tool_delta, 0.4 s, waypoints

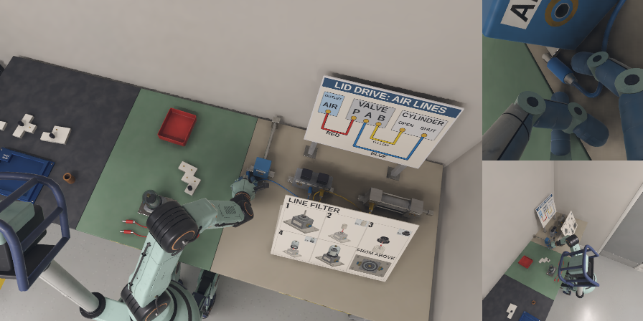R 13 1392 501, 10 66 75, -9 75 -65, 31, tips 0 28 102, 24 3 149, -17 7 144. Base. Camera 1408, 0 92 38, 100 0 0

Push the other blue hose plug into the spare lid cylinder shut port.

R500501501500500500477t500500500i471502489m519493490 B500500500
